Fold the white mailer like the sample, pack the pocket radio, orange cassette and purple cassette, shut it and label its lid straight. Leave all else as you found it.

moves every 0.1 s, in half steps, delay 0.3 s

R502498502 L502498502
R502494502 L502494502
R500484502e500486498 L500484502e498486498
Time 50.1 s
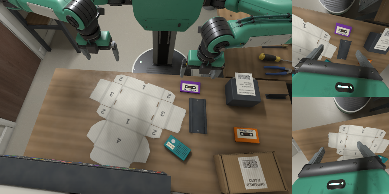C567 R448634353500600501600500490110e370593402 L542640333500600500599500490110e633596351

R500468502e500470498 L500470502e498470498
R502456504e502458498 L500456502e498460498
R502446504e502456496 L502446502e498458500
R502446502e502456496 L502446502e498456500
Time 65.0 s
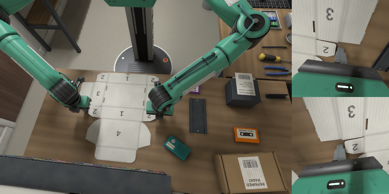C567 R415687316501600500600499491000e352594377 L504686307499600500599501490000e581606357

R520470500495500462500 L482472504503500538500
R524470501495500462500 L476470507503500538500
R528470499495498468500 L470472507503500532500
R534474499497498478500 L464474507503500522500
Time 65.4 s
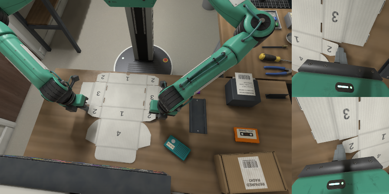C567 R418684316527596497596473490000e344599385 L502683307473596503596527491000e590610362

R534476497500500492500 L464476505500500508500e488494490
R538476497500500502500 L462476505498500498500
R542484497500500512500 L460484505498500488500
R542494499500500518500e543476459 L458494507498500484500
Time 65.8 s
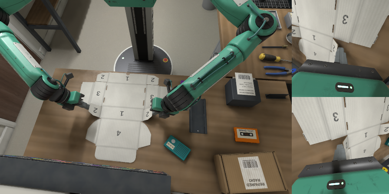C567 R423679315545589496589455491000e342602387 L496677308455589505589546492000e591612364

R544504497502500518500e551480455 L458502507498500482500
R542512497502500518500e555486457 L460510507498500482500e441488467
R540518497502500518500 L462516505498500480500
R534522497500500518500 L464522505498500482500
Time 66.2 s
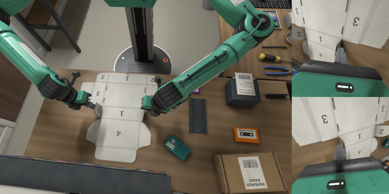C567 R432676314537593496593463491000e350597379 L487675309463593503592538491000e583609358

R528534499500500518500 L470534507500500484500
R522540499500500514500 L478540505500500486500
R512528502502500508500 L490528502498500492500
R502504504 L500504502498500496500
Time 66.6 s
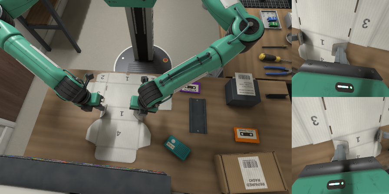C567 R440681313524597497597476491000e361596371 L479679310476597502596524490000e571608352

R484472508500500502500 L516472504
R464446515 L536446507500500498500
R447434529500500506500 L558434519500500496500
R435438548500500508500 L573438534500500492500e561456521
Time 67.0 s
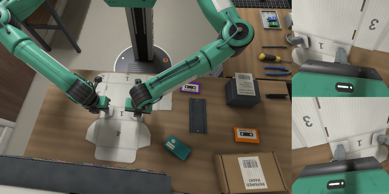C567 R442685314519598499598481491000e363596370 L478683310481598502598519490000e570608352

R427454564500500510500 L583454546500500490500
R422472572500502512500e441466549 L589472552500500488500
R418492568502500512500e443476551 L595492548500500488500
R413504560502500512500e447490551 L601504542500500488500
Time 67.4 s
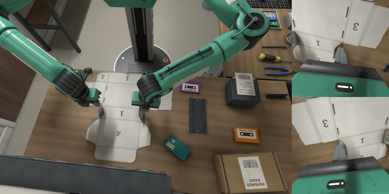C567 R430672321514599498598485491000e350587379 L491671315485599501598515490000e583599357

R409518554502500512500e451500551 L603516534500500488500
R409528548502500512500 L599526528500500488500
R431542534502500508500 L574542518500500490500
R456556521502500506500 L546556513500500494500
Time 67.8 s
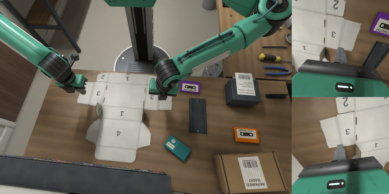C567 R412671334506600499599494490000e338584391 L512670324494600500599506490000e598596367

R480554508 L520554506
R494542504 L508542502
R502530502 L502532502
R502526502 L500526502
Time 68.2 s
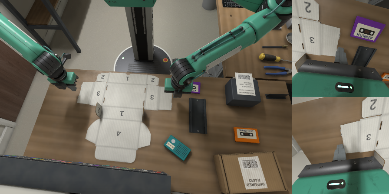C567 R398681340500600500600500490000e333588396 L525680328499600500599501490000e604600372

R500516502 L498516502e494502494
R500508502 L500508502
hold
hold
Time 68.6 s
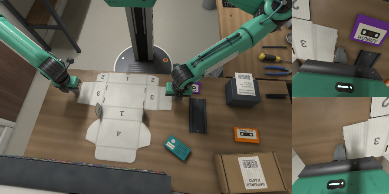C567 R398687340500600500600500490000e334590394 L526686327499600500599501490000e603602371

R510506502 L488506504
R518504502 L480502504
R520504502 L480502504
R512502502500500496500 L490500504500500502500
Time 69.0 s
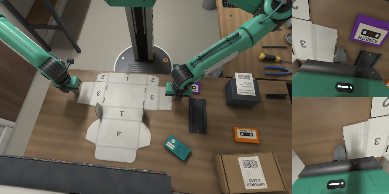C567 R399687340499600500600501490000e335591394 L526686327500600500600500490000e603602371

R510494504498500486500e490498512 L494492504500500512500
R508484502495500476500 L498482502503500522500
R508474502495500474500 L496474502503500526500
R508470502497500476500 L490470504501500526500
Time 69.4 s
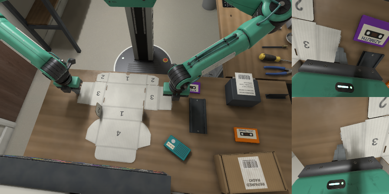C567 R401687340503600500599497490000e334590394 L523686328497600501599503490000e603602371

R512470502498500480500 L486470504501500522500
R516470500498500484500 L482472504502500516500
R522472499498500490500 L478474503
R518480500500500498500 L482480502500500502500
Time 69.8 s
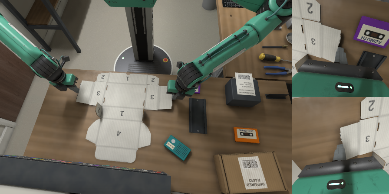C567 R402682340519598498598480490000e329591401 L522680328480598502597520490000e609602377

R496502502502500510500 L504500500498500490500
R474526505503500524500 L526524497497500476500
R474542505503500530500 L528542499497500470500e475498475
R484544502503500528500 L516544500497500472500
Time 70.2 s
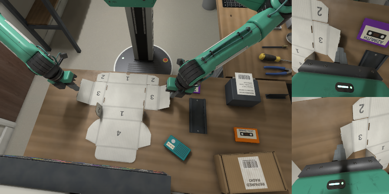C567 R403678340520598498597480490000e329590401 L521677328480598502597520490000e608602376

R492530502502500518500 L508532500498500482500
R496516504500500510500 L504516502498500490500
hold
L500502504
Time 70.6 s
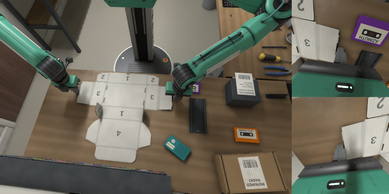C567 R399687340502600500599498490000e334591395 L525686327498600501599502490000e603602371

hold
hold
R508500504500500488500 L494498504502500512500
R514494502499500476500e484508520 L488494506503500522500
R516484502497500470500e479508529 L486484506503500528500
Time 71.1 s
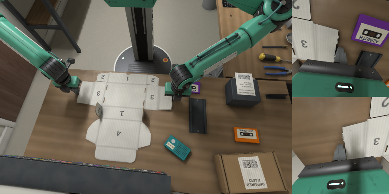C567 R399687340500600499600500490000e334590394 L525686327500600500599500490000e603602371

R510474502495500472500e475508535 L490474502503500528500
R510470502497500478500e479504527 L490468502503500524500
R514470502498500484500e490500514 L486470504502500516500e506500508
R520470500 L480470502500500508500e500496498
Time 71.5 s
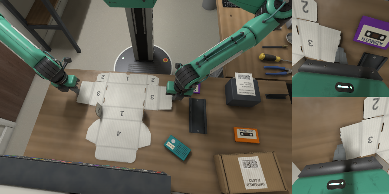C567 R401684340518598498598482490000e329592401 L523683328482598502598518490000e608603376

R528468499500500496500 L472470505500500504500
R536470497 L466472505
R538476497 L462476505
R540482497e517488474 L460482505
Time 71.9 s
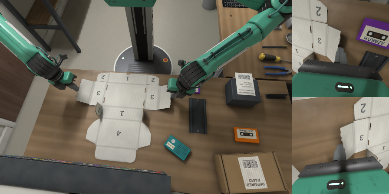C567 R405678340525597497596475490000e328591403 L519677328474597503596526490000e609602377

R538486499e521490471 L460486505
R536490499e517492476 L464490507
R526496499 L474496507
R500498502500498502500 L502498502498500498500
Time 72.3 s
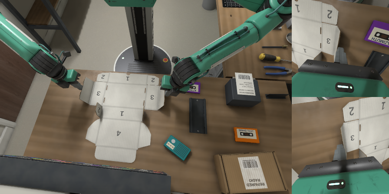C567 R413674339526597497596474490000e331589398 L511673329474597503596526490000e605600373

R468508507500500504500 L532508499498500496500
R454516507500500506500 L546516497500500494500
R452522509500500508500 L548522499500500492500
R455512523500500514500 L548512513498500488500
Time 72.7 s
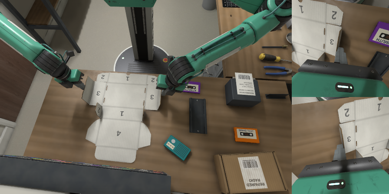C567 R413674339524597498597476490000e332589398 L512673329476597502596524490000e605600373

R461496543502500516500 L547496535498500484500
R492486566502500516500e492482514 L525486563498500482500
R520490584500500516500e500482502 L498488586498500484500e502486502
R544500581500500516500e515490478 L474498589500500486500
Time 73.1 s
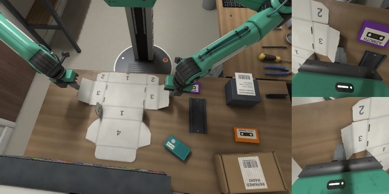C567 R403677344516599499598484490000e328588402 L522676332484599501598516490000e609600377

R554512567502500514500e531496455 L460512577500500486500
R555528537502500512500 L453530547500500488500
R552536511502500508500 L450536521500500490500
R536538501502500504500 L464538509
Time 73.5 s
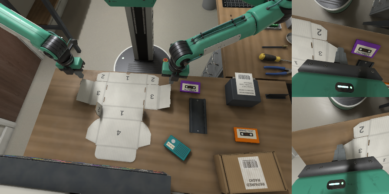C567 R410677360504600499599496490000e331586399 L518675349495600500599505490000e607599375

R518532500500500502500 L482532504500500498500
R506526504 L494526504
R502522504 L498522504
R500516502 L500516502
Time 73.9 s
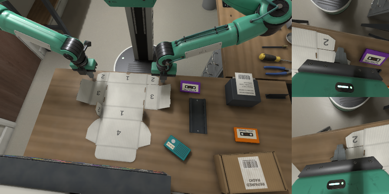C567 R418685361500600500600500490000e338590390 L510683352500600500599500490000e599603368

R500508500 L500508500
hold
hold
R512506502 L490504504
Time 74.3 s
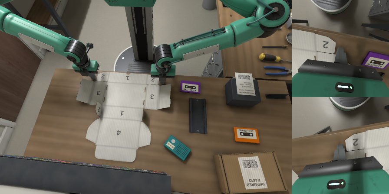C567 R418687362500600500600500490000e339591389 L510686352500600500599500490000e598605367

R520504504 L482502508
R520504504 L482502508
R512502504
R508494502500500490500 L496494504500500510500
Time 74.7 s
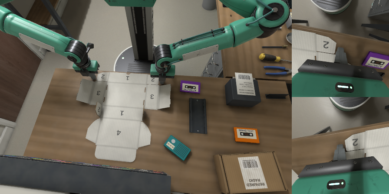C567 R420687362499600500600501490000e340591388 L509686353500600500599500490000e597605366

R506486502498500482500 L496484504502500518500
R506476502495500476500 L496476504503500524500
R508474502495500474500 L492474504501500526500
R510474502497500472500 L490474502501500526500
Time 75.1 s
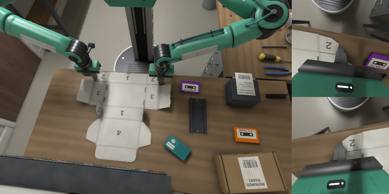C567 R421686362505600500599495490000e338592390 L508685353495600501599506490000e599605368

R510480502497500478500 L490480502503500522500
R496500502500500500500e500496502 L504502502500500500500
R480520502503500522500e523490469 L520522500497500478500e475496477
R482528500503500530500 L520528498497500468500e463494463
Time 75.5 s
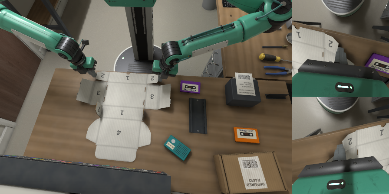C567 R422681362522597498597478490000e331593398 L506680353477597502597523490000e607605375

R490524500503500528500 L510524500497500472500
R496514502502500520500 L502514502498500480500
R498506504500500510500 L502506502498500490500
R500504504500500504500
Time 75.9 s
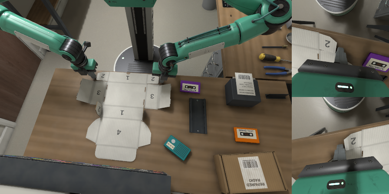C567 R419687362505600500599495490000e337591391 L509685353495600501599505490000e600605369

L502502502500500498500
hold
hold
R510500504498500484500 L494500506502500516500
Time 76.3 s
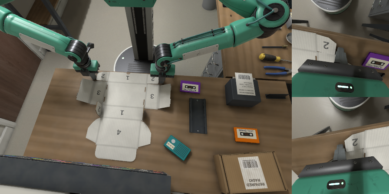C567 R419687362500600500600500490000e340591388 L510686353500600500599500490000e598605367

R518496506497500468500 L486496508503500532500
R520486506497500462500 L482486508503500538500
R516476504495500462500 L484476506505500538500
R518470500495500460500 L482470504505500540500
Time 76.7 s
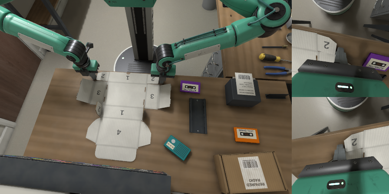C567 R421687362511599499599489490000e336593393 L508686353489599501599511490000e602606371

R522470499495498462500 L478470505503500538500
R528472499495498468500 L472472505503500530500
R534472497497500476500e496502508 L466474505503500522500e502498502
R534476495500500492500 L464476503500500510500
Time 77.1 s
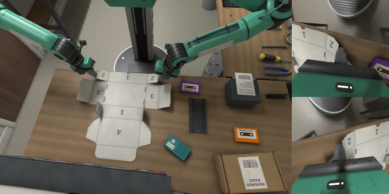C567 R424681362536593496593463491000e327595405 L505680354463593504592537491000e612607381

R538478497500500504500 L462478505498500498500
R540486499500500512500 L460486505498500488500
R542494499500500516500 L458494505498500484500
R544504497502500518500 L456502507498500482500
